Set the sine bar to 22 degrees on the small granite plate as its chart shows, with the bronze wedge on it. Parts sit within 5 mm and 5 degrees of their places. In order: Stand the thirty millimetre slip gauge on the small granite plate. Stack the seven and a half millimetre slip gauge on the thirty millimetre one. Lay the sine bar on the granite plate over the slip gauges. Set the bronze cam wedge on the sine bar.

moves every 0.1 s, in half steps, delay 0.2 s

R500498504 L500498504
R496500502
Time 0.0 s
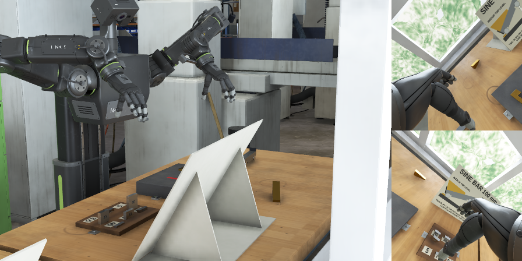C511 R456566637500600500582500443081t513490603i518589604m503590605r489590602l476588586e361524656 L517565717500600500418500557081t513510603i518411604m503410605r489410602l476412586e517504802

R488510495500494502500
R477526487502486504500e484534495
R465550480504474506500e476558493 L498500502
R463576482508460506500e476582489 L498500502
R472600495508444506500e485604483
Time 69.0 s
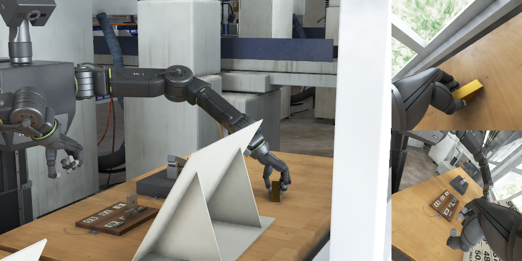C511 R426587560502600505548494587011t515522591i514556591m506536562r492533555l482533550e343554540 L559625658500600500401500512017t513477604i518447605m503447605r489448602l477451592e485551709

L414418552486514503500
L397428564484518503500
L387438567482520505500
L383446571480520505500
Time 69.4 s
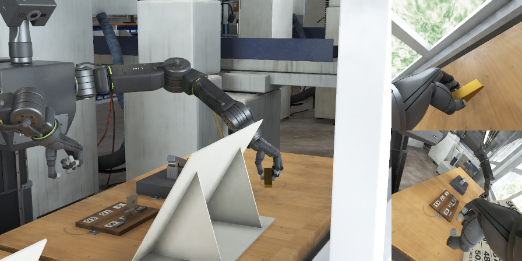C511 R426587560502600505548494587011t515522591i514556591m506536562r492533555l482533550e343554540 L552614662500600495401500516017t513477604i518447605m503447605r489448602l477451592e482545723

L381452571480522507500
L379454571480522507500
L377456571480522509500
L379458571480522509500
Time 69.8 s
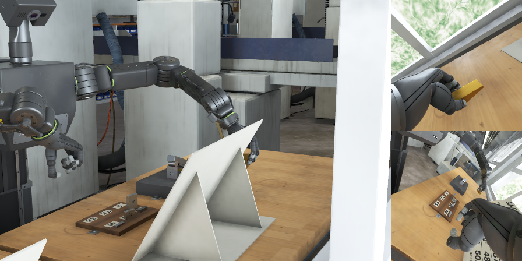C511 R426587560502600505548494587011t515522591i514556591m506536562r492533555l482533550e343554540 L535605672497599486403501526017t513477604i518447605m503447605r489448602l477451592e472546747

L379460571480522509500
L379466571482520509500e376564581
L381474569484520509500r501504498e373568569
L391490561486518509500e380562555
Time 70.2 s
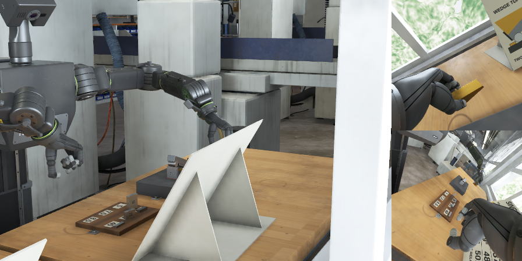C511 R426587560502600505548494587011t515522591i514556591m506536562r492533555l482533550e343554540 L516599683491597476407501537017t513477604i518447605m503447605r489448602l477451592e455553765

L408512550488514507500
L434528537490510506500
L461536522
L481532511
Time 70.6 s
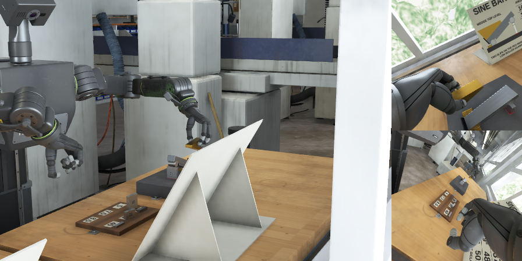C511 R426587560502600505548494587011t515522591i514556591m506536562r492533555l482533550e343554540 L499597693485594469411501545017t513477604i518447605m503448605r490448602l477451592e435562774

hold
L496508502500502502500
hold
hold
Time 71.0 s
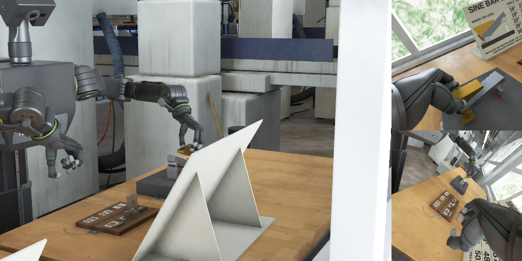C511 R426587560502600505548494587011t515522591i514556591m506536562r492533555l482533550e343554540 L494603695483593467412501547017t513477604i518447605m503448605r490448602l477451592e429564776

hold
hold
L496500498
L496502498500502498500
L496504496500504498500
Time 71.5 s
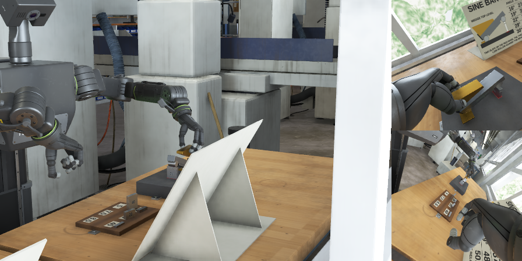C511 R426587560502600505548494587011t515522591i514556591m506536562r492533555l482533550e343554540 L494603696482593467412500548017t513477604i518447605m503448605r490448602l477451592e429564776

L496504496
L496504496
L496506498
L496506500
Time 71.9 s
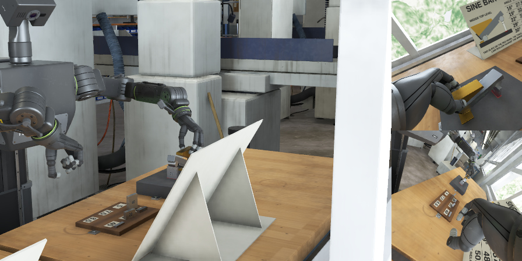C511 R426587560502600505548494587011t515522591i514556591m506536562r492533555l482533550e343554540 L494604695482593467413501549017t513477604i518447605m503448605r490448602l477451592e430564776

L498506500
L498506500
L498504500
L498504502
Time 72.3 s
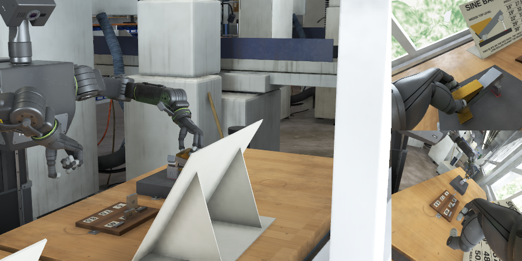C511 R426587560502600505548494587011t515522591i514556591m506536562r492533555l482533550e343554540 L493606695482593467413501549017t513477604i518447605m503448605r490448602l477451592e430564776

L498502502
hold
L496500500
hold
